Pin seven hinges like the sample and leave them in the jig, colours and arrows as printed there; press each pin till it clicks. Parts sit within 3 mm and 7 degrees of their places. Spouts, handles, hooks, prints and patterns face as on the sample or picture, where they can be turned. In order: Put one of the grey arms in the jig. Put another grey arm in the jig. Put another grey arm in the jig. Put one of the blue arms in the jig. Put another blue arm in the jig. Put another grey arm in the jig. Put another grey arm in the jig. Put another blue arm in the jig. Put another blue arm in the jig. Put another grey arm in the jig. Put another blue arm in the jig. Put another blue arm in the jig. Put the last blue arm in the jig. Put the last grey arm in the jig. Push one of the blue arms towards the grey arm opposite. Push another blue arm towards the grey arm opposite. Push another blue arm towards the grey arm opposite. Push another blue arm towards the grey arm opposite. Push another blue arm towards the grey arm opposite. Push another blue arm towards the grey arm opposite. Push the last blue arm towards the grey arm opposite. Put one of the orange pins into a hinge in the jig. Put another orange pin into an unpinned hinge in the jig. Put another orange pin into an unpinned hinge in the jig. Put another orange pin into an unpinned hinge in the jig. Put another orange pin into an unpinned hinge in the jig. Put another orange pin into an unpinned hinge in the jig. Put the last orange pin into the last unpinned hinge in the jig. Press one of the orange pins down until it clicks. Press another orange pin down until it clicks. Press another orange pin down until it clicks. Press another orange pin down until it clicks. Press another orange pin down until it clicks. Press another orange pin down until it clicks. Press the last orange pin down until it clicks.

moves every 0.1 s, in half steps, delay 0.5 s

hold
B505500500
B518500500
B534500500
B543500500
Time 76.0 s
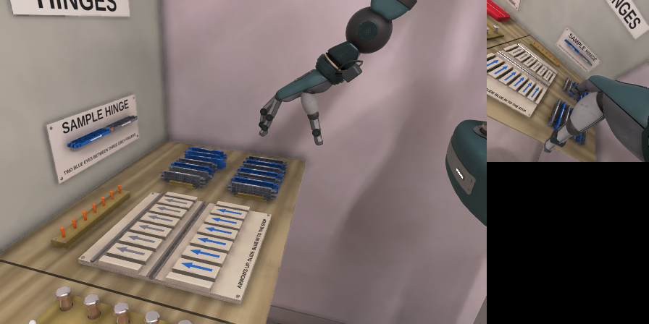C525 R527556407500600499408500539096t515488623i521606624m504606625e603432380

B542500500
B531500500
B515500500
hold
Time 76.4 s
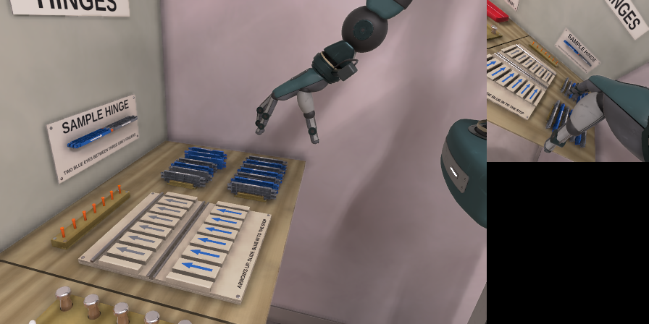C525 R523556409499600500408500539096t515488623i521606624m504606625e600432381

hold
hold
hold
hold
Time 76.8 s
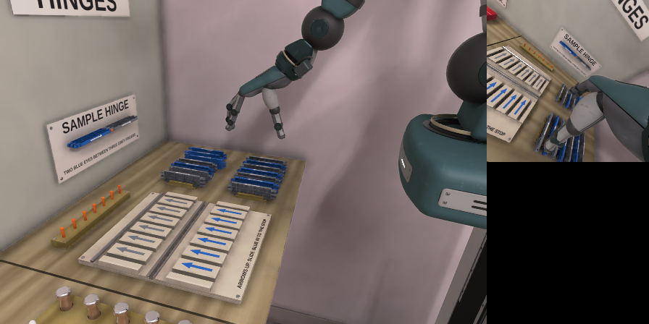C525 R508556415500600499408500539096t515488623i521606624m504606625e585432388

hold
hold
hold
hold
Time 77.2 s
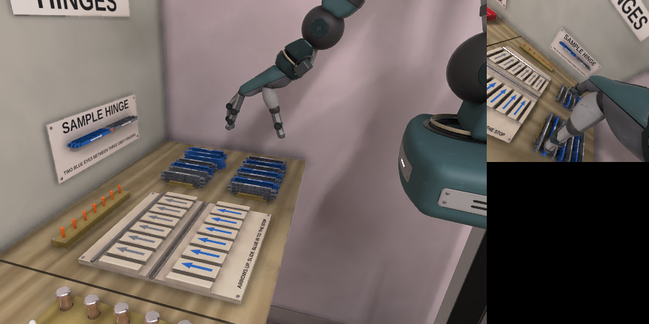C525 R508556415500600499408500539096t515488623i521606624m504606625e584432388

Ri501500500
Ri502500500m501500500
Rm502500500
Rm502500500
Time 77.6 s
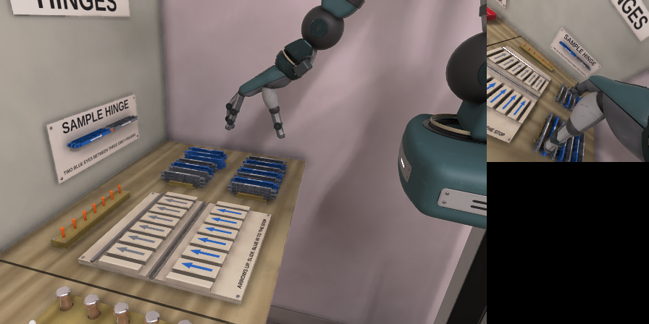C525 R508556415500600499408500539096t515488623i522605624m504606625e584432388

Ri501500500
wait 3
R477506495507486498500t500511501i500485501m500488500
R455514486514472500500
R443518481518466501500t500514501i500488500m500488500
R447516477518466501500t500512500i500489500m500488500
R453516471518466501500t500512500i500488500m500488500
R454516470518466501500t500511500i500489500m500488500
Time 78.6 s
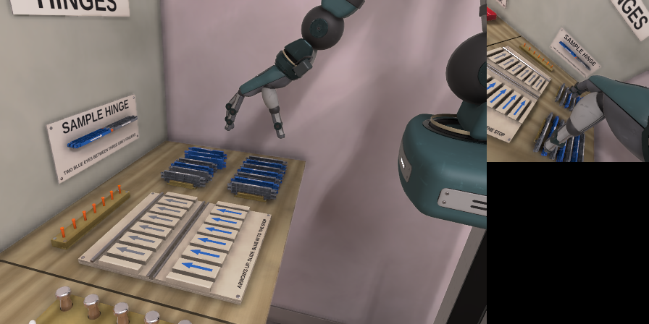C525 R508556415500600500407500538096t515488623i524604625m506606625e584432388

R459518468520464503500t500511500i500488500m500488500
R464518465520464503500t500510500i500488500m500488500
R468518461520466503500t500510500i500487500m500488500
R473516459518468501500t500510500i500494500m500488500
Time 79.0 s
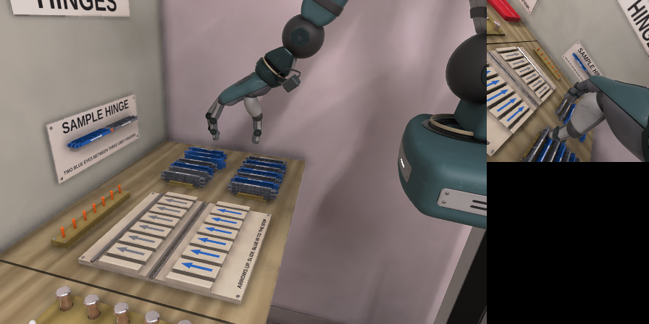C525 R497560412499599513401497514066t515506625i524585626m506588625e575435390

R480516464517472503500t500510500i500495500m500494500
R487512470514476503500t500504500m500496500
R491506480509486503500t500504500
R496504490503494500500t500506499i500496499m500495499
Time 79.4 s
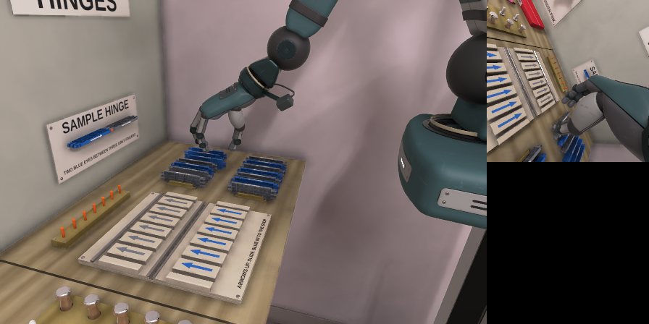C525 R488563406493596527401496488038t515519625i524569626m506573626e566437389

R499502496t500501500i500500499m500499500
Rt500501500i500501500
hold
hold
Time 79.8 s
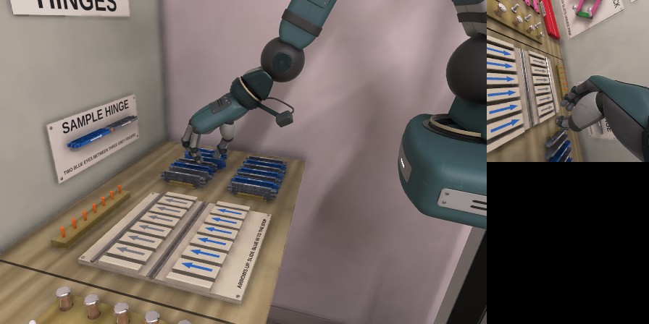C525 R484566399486592536405498468021t515528625i524563626m506564626e561440387

R502502530496510493500
R502504561491522486500
R502506575487530482500
R502506578487530482500
R502506578487530482500
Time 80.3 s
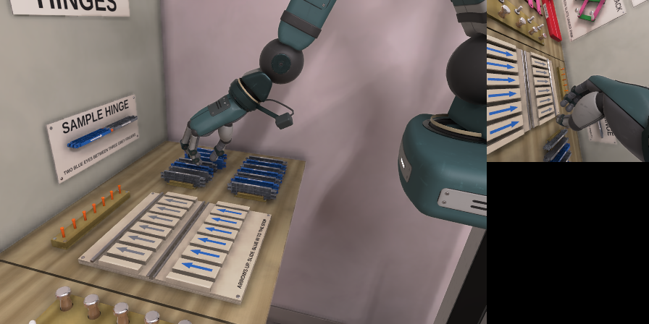C525 R484567399485592536406498467017t515531625i524563625m506562626e560440387

R504506579487530482500
R504506579488530483500
R504508579488528483500
R504508582488528483500
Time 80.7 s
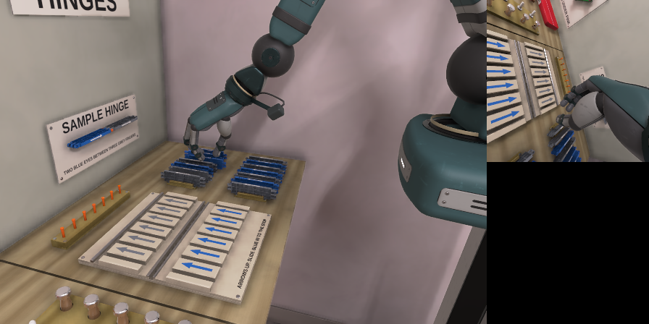C525 R485568408498595532402504480017t515531625i524563626m506562626e559441391

R504508582486530483500
R504508582486530483500
R505508581487530485500
R507508582487528485500
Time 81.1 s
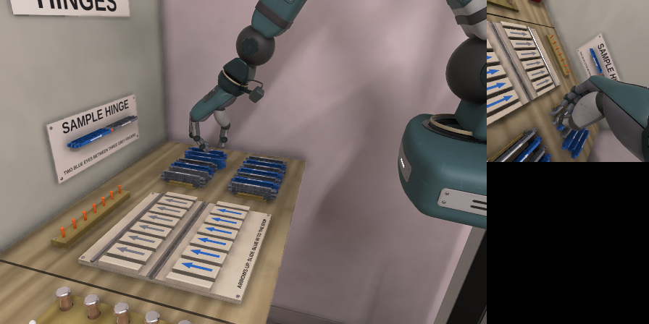C525 R486569423516596521401516501017t515531625i524563626m506562626e557443397

R505508583487528485500
R505508583486530483500
R505510583486530483500
R507510585487528485500
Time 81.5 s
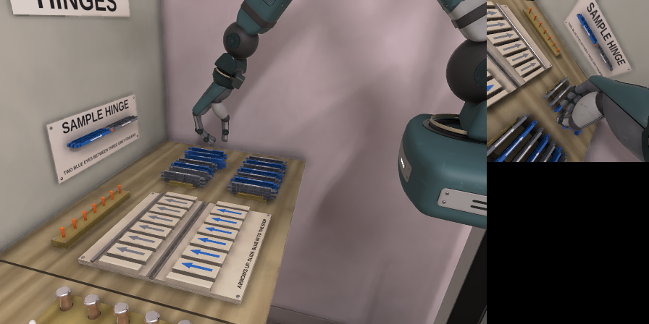C525 R487571439531595506406529519017t515531625i524563626m506563626e553448406

R507510582487528485500
R507508576487526485500
R505508564490522487500
R503506542493514493500
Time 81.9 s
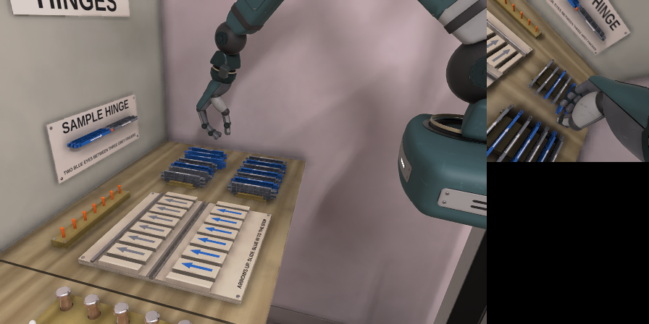C525 R489572456542590488417543535017t515531625i524563626m506563626e549456416

R500502520497506497500
R500500506
R500500500500500500500
hold
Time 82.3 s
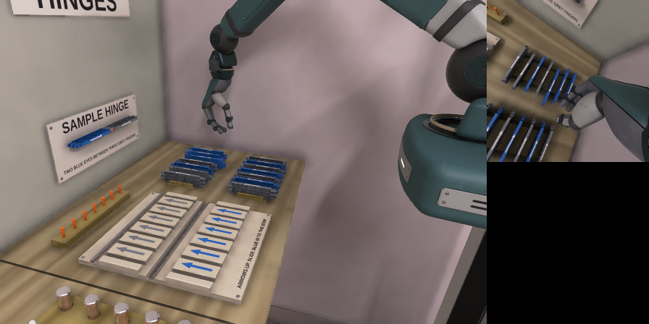C525 R490574472547583470431556545017t515531625i524563626m506563626e545469428

hold
R487502482500476500500
R473506462500452500500
R462512447500436500500
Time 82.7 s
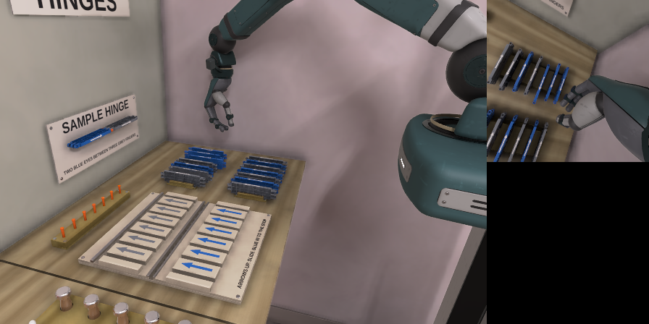C525 R491575477548580464436560548017t515531625i524563626m506563626e544474432

R460514441500428500500
R461516440500424500500
R462516438500424500500
R462516438500426500500
R462514438500426500500
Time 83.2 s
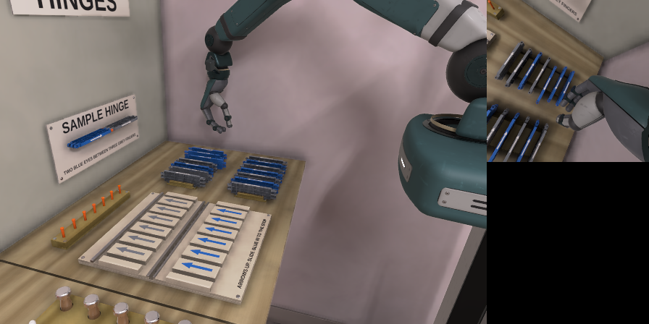C525 R488575474553580472429560537017t515531625i524563626m506563626e542475430

R462514438500424500500
R465516438500424500500
R467516440500424500500
R468516441500426500500
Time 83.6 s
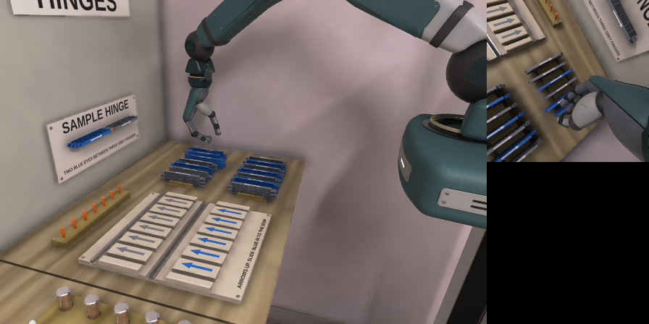C525 R480579463560580504420560495017t515531625i524563626m506563626e536476423

R468518444500428500500
R471520449500436500500
R480518464500452500500
R487516476500468500500
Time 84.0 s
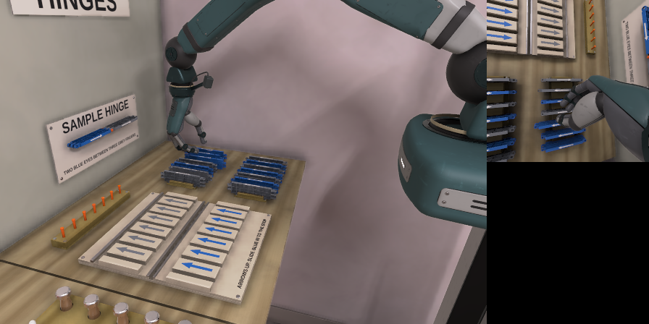C525 R472582451549580535435560454017t515531625i524563626m506563626e531477416

R493510487500484500500
R496504496500494500500
R500502500500498500500
hold
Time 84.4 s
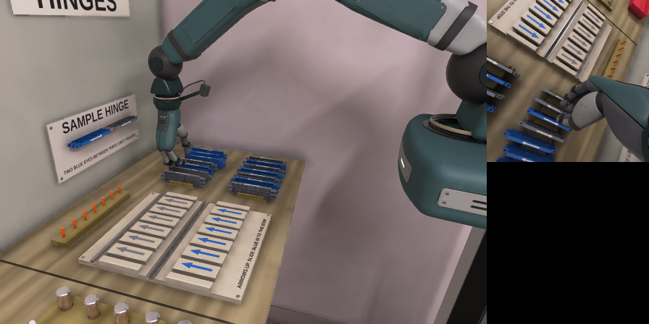C525 R464586440525580555467560427017t515531625i524563626m506563626e527478408

R500500500
hold
hold
hold
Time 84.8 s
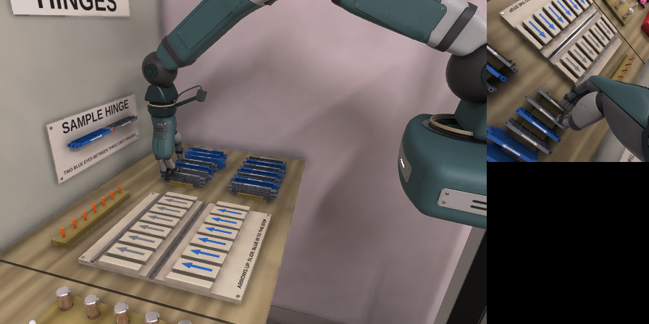C525 R462588437516580558478560423017t515531625i524563626m506563626e526479406

R506510497t500503499i500498499m500498499
R511520494t500508498i499496499m500496498
R511522494t500503500i500499500m500498500
R508520497t501506498i500497499m500497499
R504518499t500496501i500501501m500501501
R503518500
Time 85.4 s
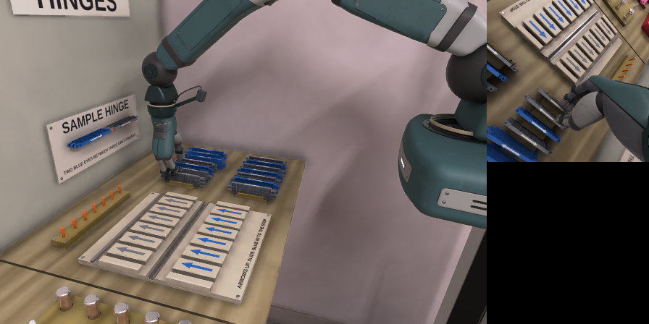C525 R462588437516580558479560423017t515531625i524563625m506562626e526480406

R501516501i500501501
R501514501
R500510500m500501500
R499506496
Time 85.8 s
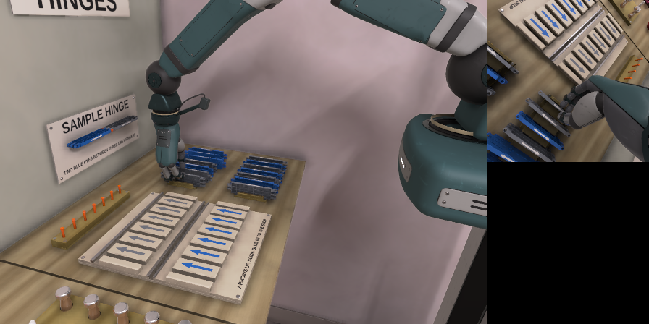C525 R464593436516580558479560423007t516537623i524560624m506559624e525480406

R498502490
R498502487
R497500492i501502500
Ri500501500
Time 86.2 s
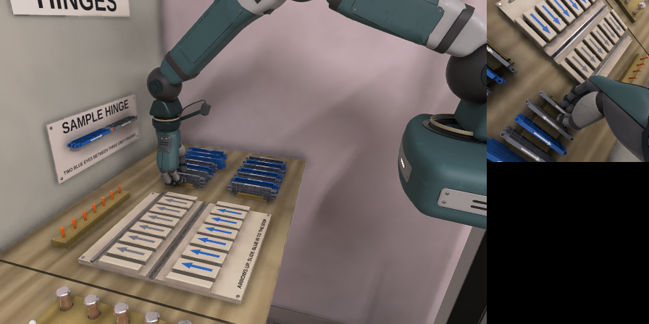C525 R464596436516580558479560423013t515533624i524561626m506560625e524482407

R500500500
hold
Rt500505500i500494500m500495500
R501502501
